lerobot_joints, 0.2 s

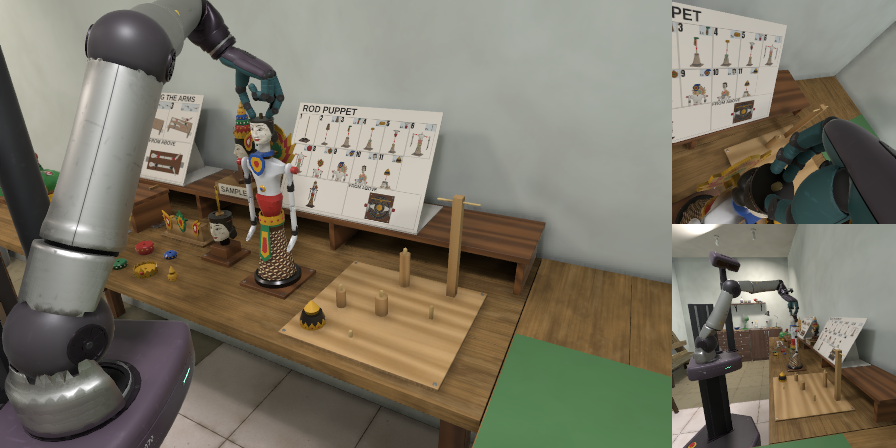R joints -65 31 42 56 -58 95 85, 189 548 404, 0 4 -100, 99 17 0, 19, tips 15 29 124, 24 64 125, 6 64 125, -10 40 66, -21 39 60. Torso joints 586. Base. Camera 446 -421 592, -10 90 -42, 99 9 -4
{"j1.pos": -64.8, "j2.pos": 30.9, "j3.pos": 42.3, "j4.pos": 56.1, "j5.pos": -57.8, "j6.pos": 95.2, "j7.pos": 85.3, "grip.pos": 20, "thumb_x.pos": 15.1, "thumb_y.pos": 29.4, "thumb_z.pos": 124.4, "index_x.pos": 23.7, "index_y.pos": 63.9, "index_z.pos": 125.3, "middle_x.pos": 6.5, "middle_y.pos": 63.8, "middle_z.pos": 124.8, "ring_x.pos": -9.8, "ring_y.pos": 40.2, "ring_z.pos": 66.0, "little_x.pos": -21.4, "little_y.pos": 39.2, "little_z.pos": 59.6, "t1.pos": 586.1, "forward.pos": 0.0, "left.pos": 0.0, "turn_left.pos": 0.0}

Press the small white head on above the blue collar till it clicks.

{"j1.pos": -64.3, "j2.pos": 30.6, "j3.pos": 42.3, "j4.pos": 56.5, "j5.pos": -57.4, "j6.pos": 95.2, "j7.pos": 85.0, "grip.pos": 53, "thumb_x.pos": 15.1, "thumb_y.pos": 11.0, "thumb_z.pos": 124.9, "index_x.pos": 23.7, "index_y.pos": 80.3, "index_z.pos": 125.8, "middle_x.pos": 6.5, "middle_y.pos": 81.8, "middle_z.pos": 126.3, "ring_x.pos": -9.8, "ring_y.pos": 40.2, "ring_z.pos": 66.3, "little_x.pos": -21.0, "little_y.pos": 39.3, "little_z.pos": 59.9, "t1.pos": 585.6, "forward.pos": 0.0, "left.pos": 0.0, "turn_left.pos": 0.0}
